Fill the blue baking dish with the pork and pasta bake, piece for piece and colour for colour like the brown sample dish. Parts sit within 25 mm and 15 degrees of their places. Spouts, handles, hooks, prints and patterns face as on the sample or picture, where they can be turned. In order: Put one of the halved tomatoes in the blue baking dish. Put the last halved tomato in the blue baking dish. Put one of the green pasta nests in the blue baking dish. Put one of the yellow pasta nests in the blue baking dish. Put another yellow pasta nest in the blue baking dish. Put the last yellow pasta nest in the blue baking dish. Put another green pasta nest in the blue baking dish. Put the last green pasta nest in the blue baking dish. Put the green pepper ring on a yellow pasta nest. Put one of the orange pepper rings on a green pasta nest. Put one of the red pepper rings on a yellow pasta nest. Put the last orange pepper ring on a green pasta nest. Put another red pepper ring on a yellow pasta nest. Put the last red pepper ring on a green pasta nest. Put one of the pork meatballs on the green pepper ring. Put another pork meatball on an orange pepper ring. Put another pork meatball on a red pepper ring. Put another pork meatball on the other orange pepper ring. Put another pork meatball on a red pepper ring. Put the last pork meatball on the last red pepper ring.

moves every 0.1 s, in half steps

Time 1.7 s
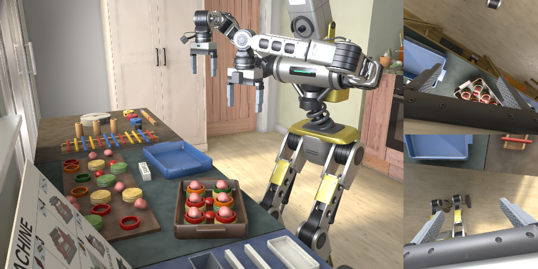C518 R501551610500600500435500576110e526500678 L534567528500600500565500424110e600525503

hold
B504500495
B516500483
B531499467
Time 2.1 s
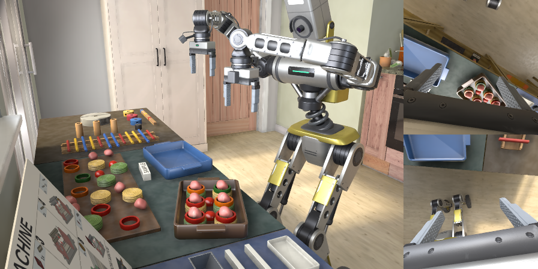C518 R499550611500600500438500578110e525500678 L528567529500600500563500422110e596525501

L494504498 B544498453
R496502501 L496502501 B554497443
B558497437
B558497437
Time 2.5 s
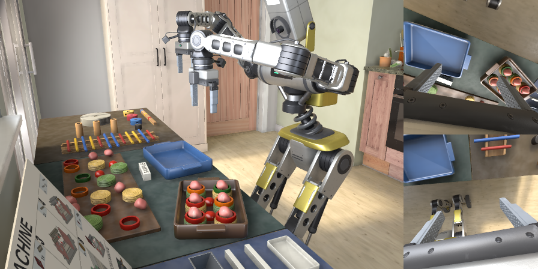C518 R482551618500600500452500588110e520500680 L496567532500600500548500413110e561525494

B553497442
B544498452
B531499466
B516499482
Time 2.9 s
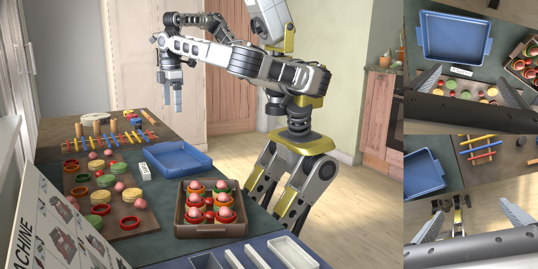C518 R470551626500600500464500593110e516500682 L473567538500600500537500407110e529525492

R504498499 B504499492
L502498499 B498500489
B498500478
B500500465
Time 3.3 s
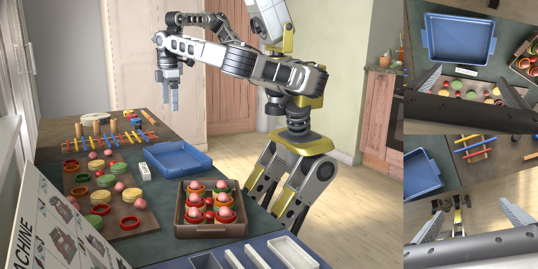C518 R473550631500600500468500595110e519500684 L472567543500600500532500405110e524525494

L499502504 B501500454
B501500445
R501500502 B500500437
B500500430
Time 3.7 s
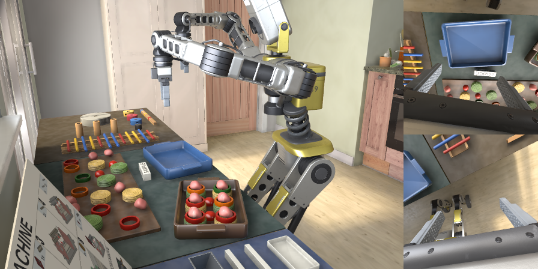C518 R482551649500600500485500599110e536500692 L466567563500600500515500401110e510525504

B500501425
B500501422
B500500422
B500500423
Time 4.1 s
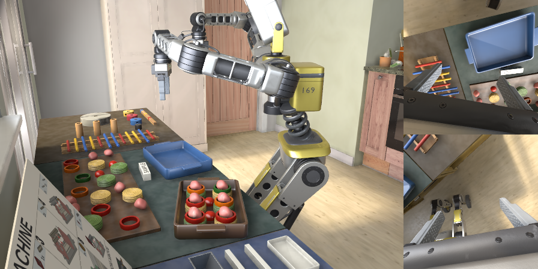C518 R497551667500600500506500600110e561500700 L463567586500600500495500400110e493525522

B500500425
B500500429
B500500435
B500500443
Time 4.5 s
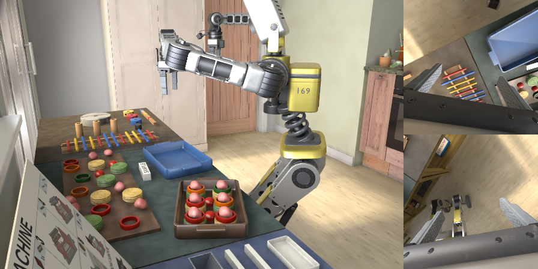C518 R518551685500600500529500596110e586500701 L467567614500600500472500404110e482525542

B500500452
B500500463
R498500499 B500500474
B500500485
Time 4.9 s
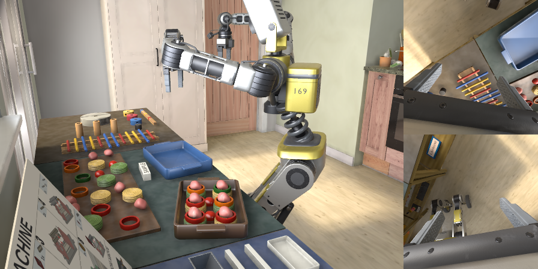C518 R528551690500600500538500593110e600500699 L470567624500600500463500407110e477525554

R497500497 L499500498
hold
hold
hold
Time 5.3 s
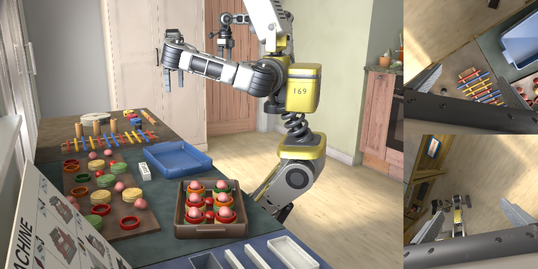C518 R529551690500600500539500592110e600500699 L470567625500600500462500408110e477525554

hold
L489504486500484500460
L480510469500464500460
L469516455500448500460
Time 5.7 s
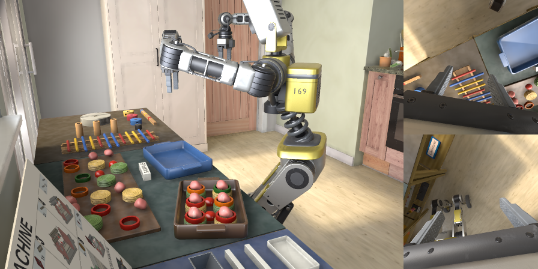C518 R529551690500600500539500592110e600500699 L468569621500600500478500402070e476526551

L462520445500436500472
L458522437500428500500
L455522434500422500500
L453522432500420500500
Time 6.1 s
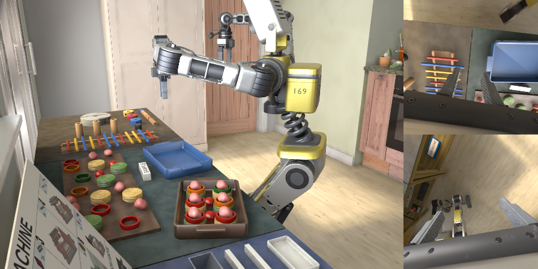C518 R529551690500600500539500592110e600500699 L458573607500600500533500405042e475528539

L453522432500420500500
L453524432500420500500
L453524432500420500500e505504449
L453524434500418500500
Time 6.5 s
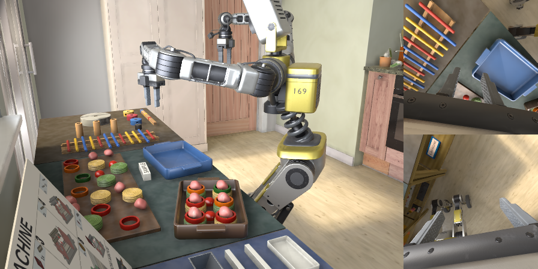C518 R529551690500600500539500592110e600500699 L449578592500600500580500440042e475530527

L455522434500418500500
L453524432500420500500
L453522432500420500500
L453522432498420499500
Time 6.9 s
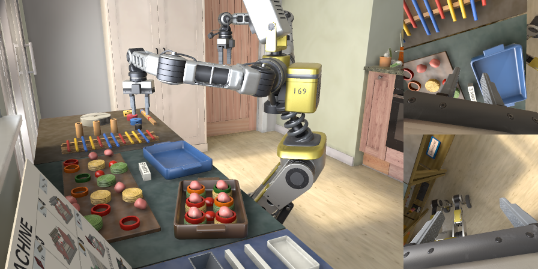C518 R529551690500600500539500592110e600500699 L439583578500600500600500497042e477533518

L453522432498420499500
L453524432500420500500
L455524433499420502500
L455524433499420502500e509502478
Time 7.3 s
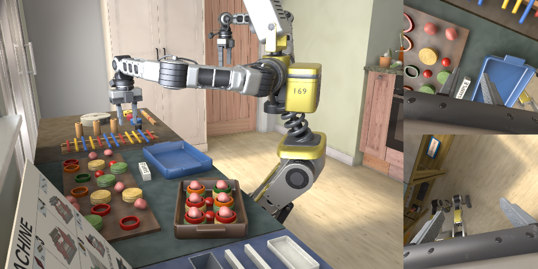C518 R529551690500600500539500592110e600500699 L429589563500600500584500554042e479535511

L455522434500420500500e507504483
L456520437500424500500
L461520442500432500500
L466516452499444502500
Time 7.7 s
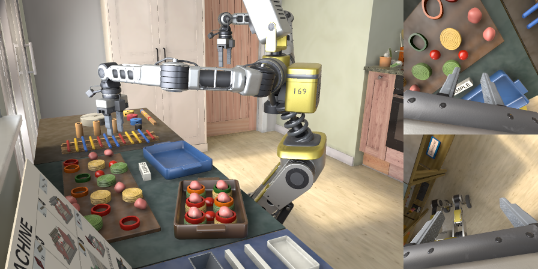C518 R529551690500600500539500592110e600500699 L420593550500600500544499590042e479537509

L475512463499458502500
L487508480500476500500
L495502494
hold
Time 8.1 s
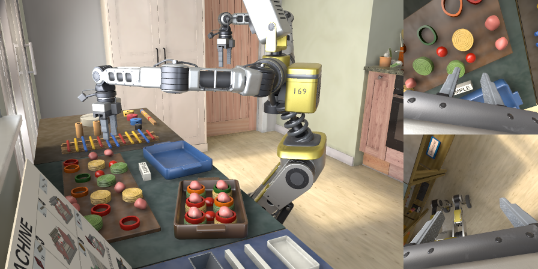C518 R529551690500600500539500592110e600500699 L418594546500600501530499595042e479538509

hold
hold
hold
L500532500
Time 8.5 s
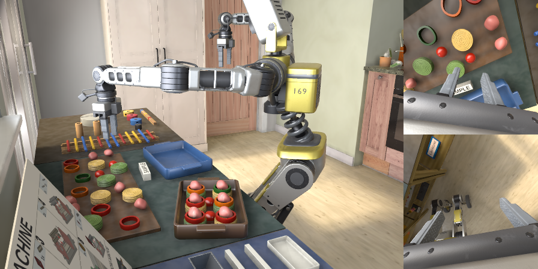C518 R529551690500600500539500592110e600500699 L418595546500600501530500595042e479538509

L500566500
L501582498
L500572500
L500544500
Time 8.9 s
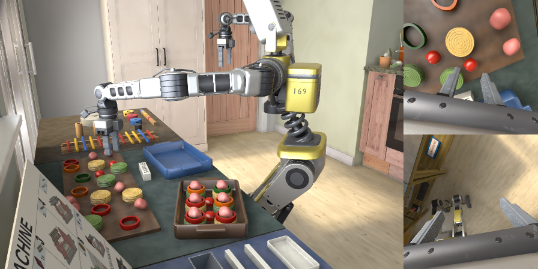C518 R529551690500600500539500592110e600500699 L418610546500600500530500595042e479544509

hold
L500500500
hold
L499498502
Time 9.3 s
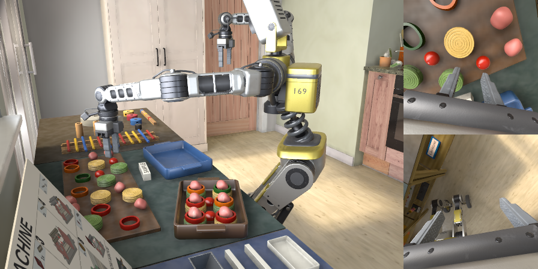C518 R529551690500600500539500592110e600500699 L418611546500600500530500595042e479545509

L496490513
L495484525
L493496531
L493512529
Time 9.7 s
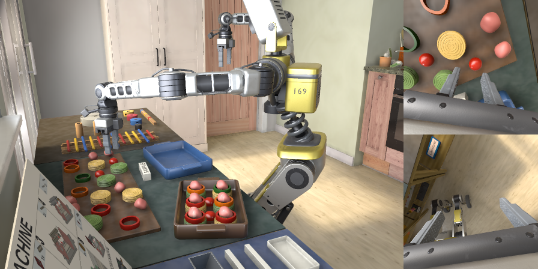C518 R529551690500600500539500592110e600500699 L416610551500600500530500595042e477544513

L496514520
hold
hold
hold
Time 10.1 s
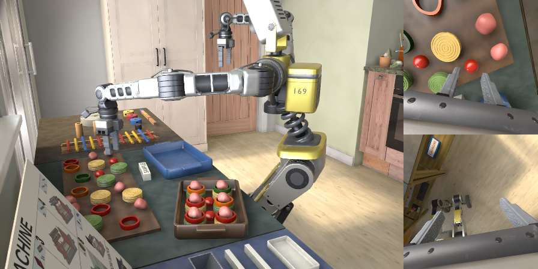C518 R529551690500600500539500592110e600500699 L416611553500600500530500595042e476545515

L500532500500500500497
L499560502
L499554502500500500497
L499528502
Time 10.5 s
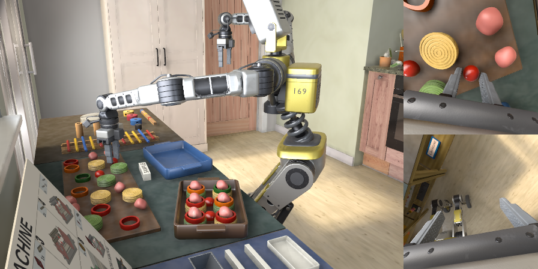C518 R529551690500600500539500592110e600500699 L416620553500600500530500595036e476549516

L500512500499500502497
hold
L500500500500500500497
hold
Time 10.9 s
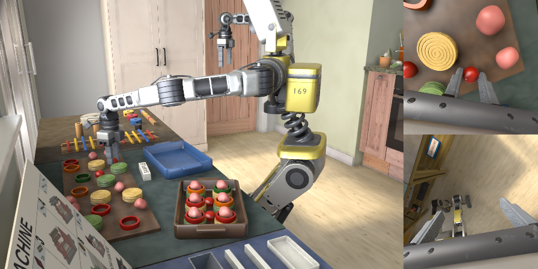C518 R529551690500600500539500592110e600500699 L416621553500600500530500595031e476550516

hold
L506470502500500500497
Re500500500 L518442503e506464479
L544436507
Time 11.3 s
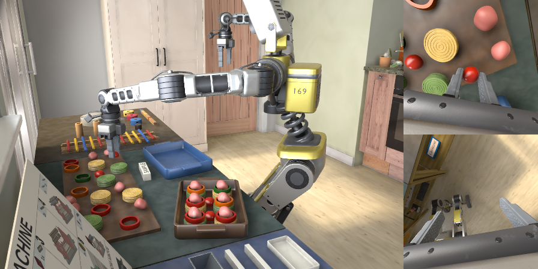C518 R529551690500600500539500592110e600500699 L419613554499600500530500595030e477546514

L573450513
L590470518
L599486519
L603498520
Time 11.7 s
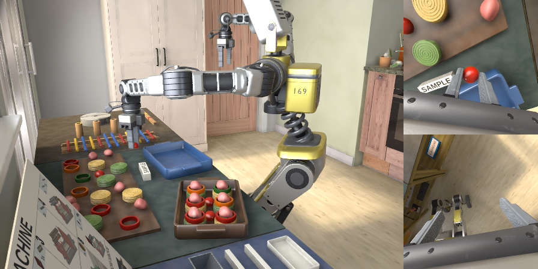C518 R529551690500600500539500592110e600500699 L438608558499600500530500595030e482541503

L603502520
L603504520
L601510519
L594528520
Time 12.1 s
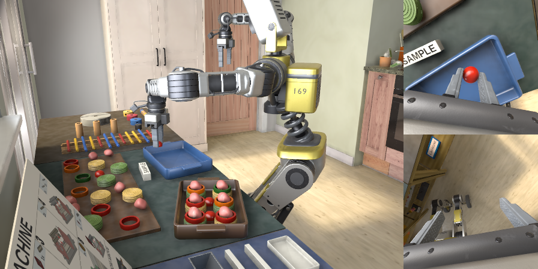C518 R529551690500600500539500592110e600500699 L457609562499600500530500595030e486542496

L583546516e500508500
L555556510
L527556506
L510544503
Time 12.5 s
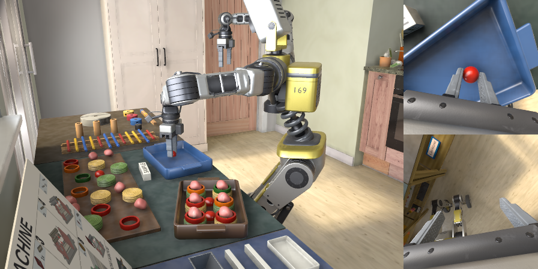C518 R529551690500600500539500592110e600499699 L470621564500600500530500595030e486545497

L502528501
hold
L500504500
hold
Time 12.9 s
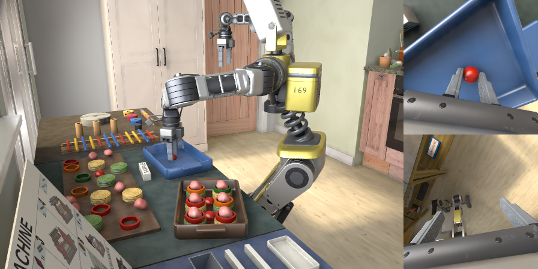C518 R529551690500600500539500592110e600499699 L470623564500600500530500595030e485546497

hold
L500500500
hold
hold
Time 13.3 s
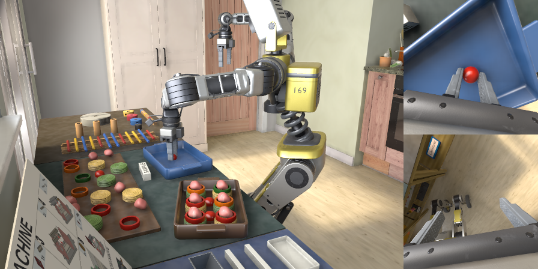C518 R529551690500600500539500592110e600499699 L470623564500600500530500595030e485546497

hold
L500500500500500500512
hold
hold
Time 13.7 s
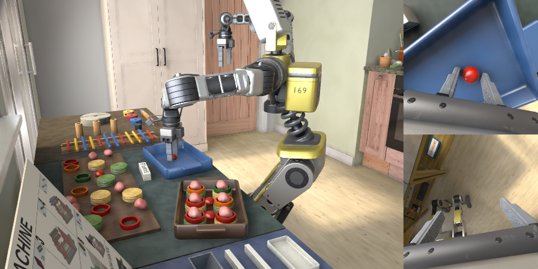C518 R529551690500600500539500592110e600499699 L470623564500600500530500595042e485546497

hold
hold
hold
L495472496
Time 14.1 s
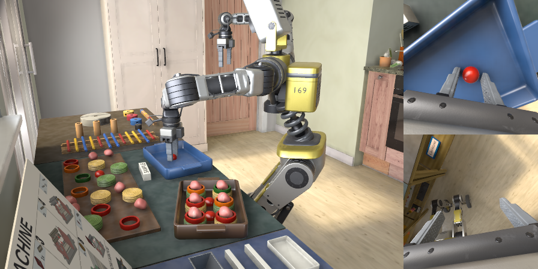C518 R529551690500600500539500592110e600499699 L470623564500600500530500595042e485546497

L484446491
L463442477500498500500
L440452461500494500500
L426470449500494500500
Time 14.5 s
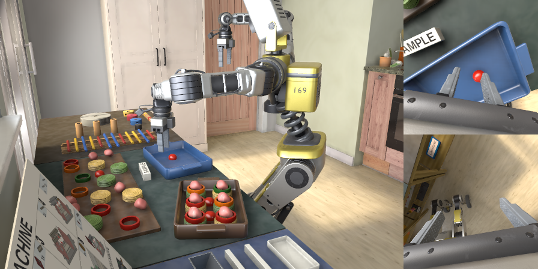C518 R529551690500600500539500592110e600499699 L461611558500600500528500596042e488543493

L420486445500494500500
L418496445498494499500
L416498446
L416500446500496500500e493498508
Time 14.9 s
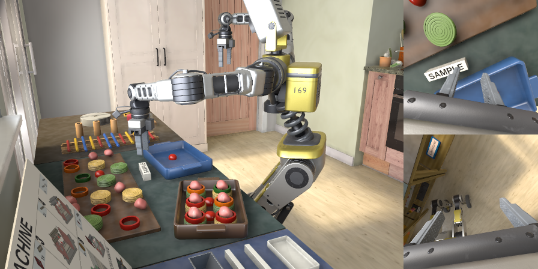C518 R529551690500600500539500592110e600499699 L445610548500600500525500597042e489543492

L418502445500494500500e490496514
L418500446499494502500
L416500446499494502500
L416500446499494502500
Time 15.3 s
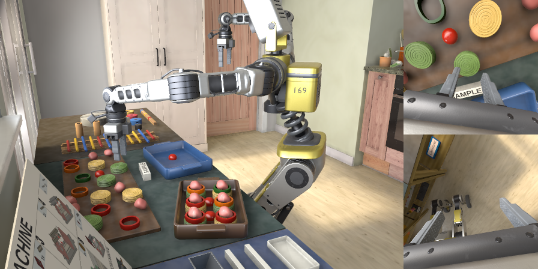C518 R529551690500600500539500592110e600499699 L425610534501600500520500598042e486543496

L420502445499494502500
L428504454499496502500
L444506463500496500500
L469506478
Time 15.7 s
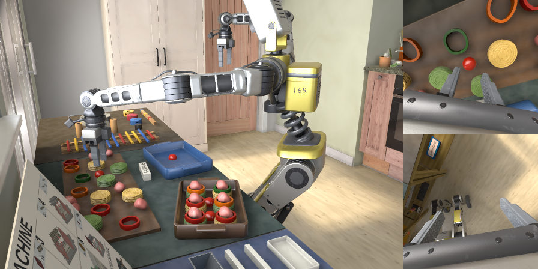C518 R529551690500600500539500592110e600499699 L412611525501600501517499599042e481545505

L490504493
hold
hold
L499530502499500502497
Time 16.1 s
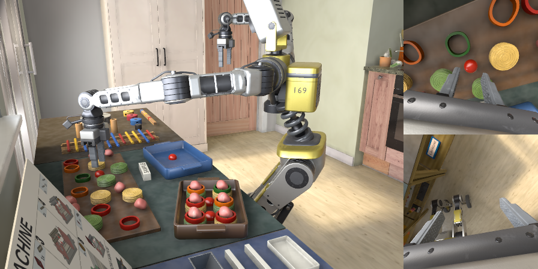C518 R529551690500600500539500592110e600499699 L411612524500600500517500599042e480546506

L499556502499500502496
L499552502500500500497
L498528501
L500512500500500500497
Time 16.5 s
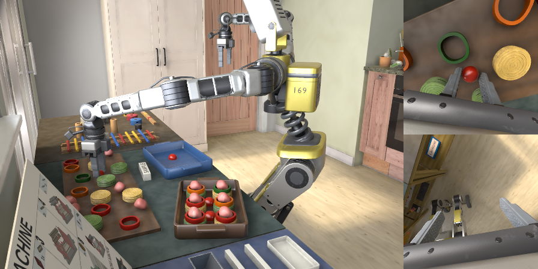C518 R529551690500600500539500592110e600499699 L411621525500600500517500599033e479550508

hold
L500500500500500500497
hold
hold
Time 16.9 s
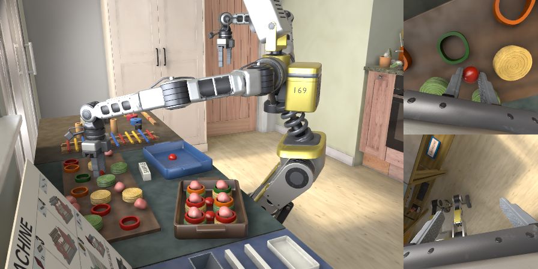C518 R529551690500600500539500592110e600499699 L411621525500600500517500599031e479550508

L500500500500500500497
L500496500
L508472502
L521446506
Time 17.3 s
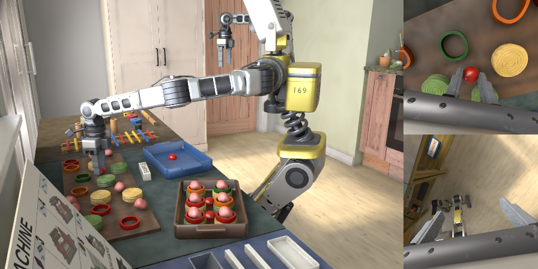C518 R529551690500600500539500592110e600499699 L412617525500600500517500599030e480549507

L552444515
L581458524
L596476528
L601490532e544488444
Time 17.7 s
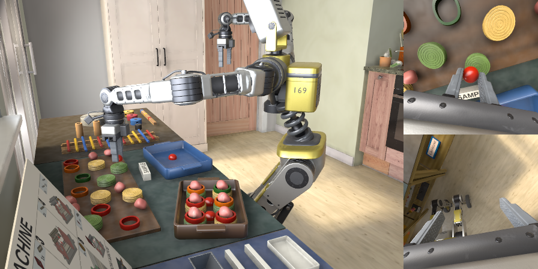C518 R529551690500600500539500592110e600499699 L429609530499600500517500599030e488544493

L603500533e538490455
L605502533e537496461
L603502533e533506466
L603502533e532508470
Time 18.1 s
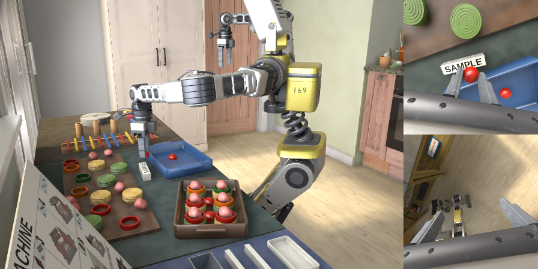C518 R529551690500600500539500592110e600499699 L451609538499600500517500599030e497543484

L603504533e525504478
L601506532
L597520531
L590538529
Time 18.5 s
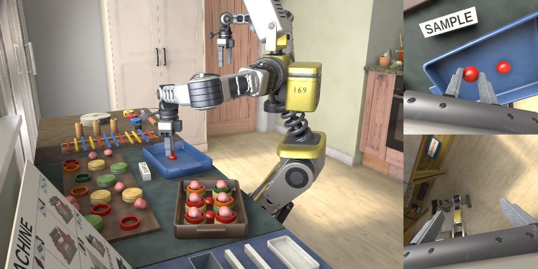C518 R529551690500600500539500592110e600499699 L472612545499600500517500599030e501544480

L563550521
L532554512
L512544503
L504528501
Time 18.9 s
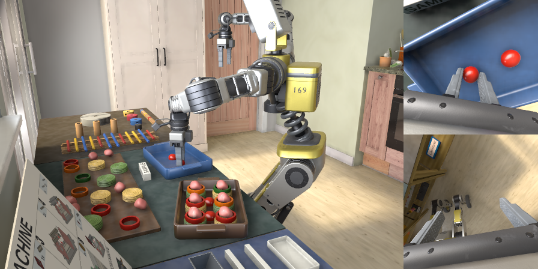C518 R529551690500600500539500592110e600499699 L479622547500600500517500599030e500546481

L500512500
hold
hold
hold
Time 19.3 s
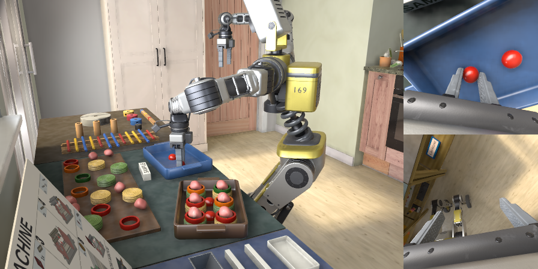C518 R529551690500600500539500592110e600499699 L479623547500600500517500599030e500547481

L500502500500500500539
hold
hold
hold
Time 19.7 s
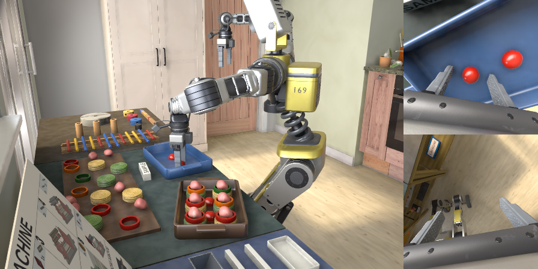C518 R529551690500600500539500592110e600499699 L479623547500600500517500599069e500547481

hold
hold
L493468496
L481440488
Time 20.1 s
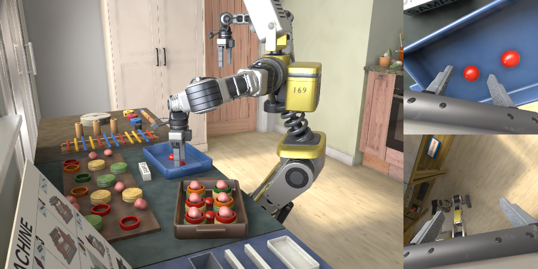C518 R529551690500600500539500592110e600499699 L478619546500600500517500599069e501546481

L455438470
L429452452
L413472443
L407490439
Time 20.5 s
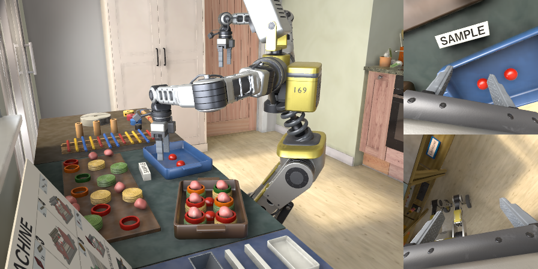C518 R529551690500600500539500592110e600499699 L465610538500600500517499599069e504545478

L406500439
L406502439
Re498500499 L406500439e476492518
L406500439e470490524
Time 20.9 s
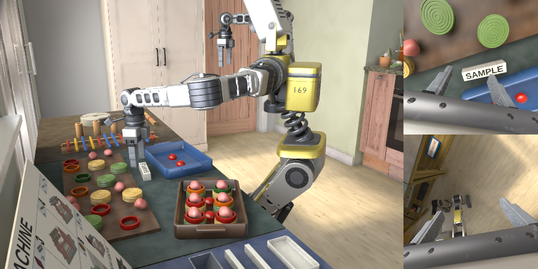C518 R529551690500600500539500592110e600499699 L442610522501600501517499599069e501544480

L406500439
L409502440
L420504447
L435508458
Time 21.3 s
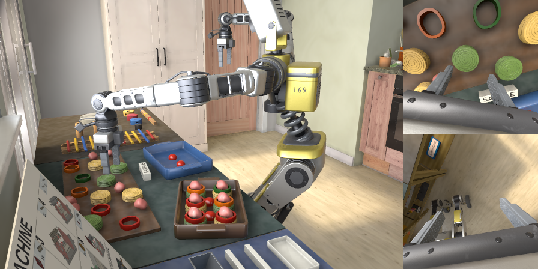C518 R529551690500600500539500592110e600499699 L424610510501600501517499599069e493544488

L463508477
hold
L498500499
hold
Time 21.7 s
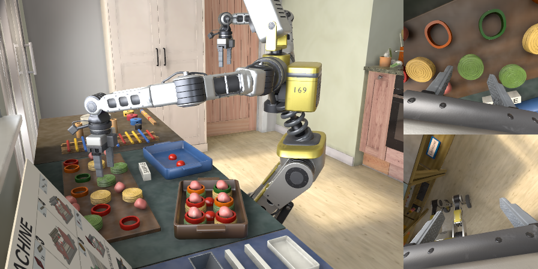C518 R529551690500600500539500592110e600499699 L421611508500600500517500599069e490544491

hold
L499528502500500500497
L499552502500500500496
L500548500498500499497
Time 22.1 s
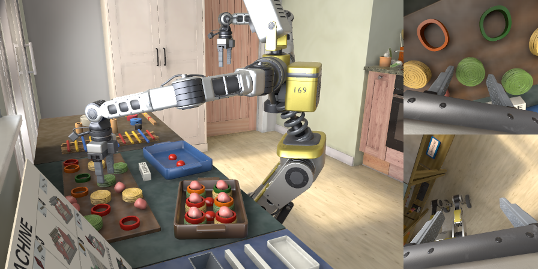C518 R529551690500600500539500592110e600499699 L421618508500600500517500599063e489546492

L500524500
L500508500499500502497
hold
L500502500500500500497
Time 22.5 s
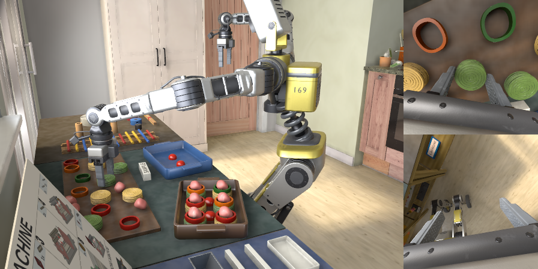C518 R529551690500600500539500592110e600499699 L421620508500600500517500599060e489547492

L500500500
L500500500500500500497
hold
hold
